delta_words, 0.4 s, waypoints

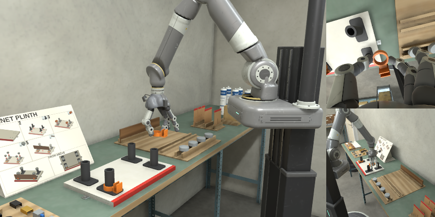R -24 382 1356, 0 100 0, 77 0 64, 40, tips 0 -33 176, 30 94 176, 0 30 178, -30 99 175. Base. Camera 535, 0 20 98, 100 -1 0

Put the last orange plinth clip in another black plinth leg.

R left 8 down 16 near 80 cw 8 close 14t500514496m500478493r500500500 B500500500
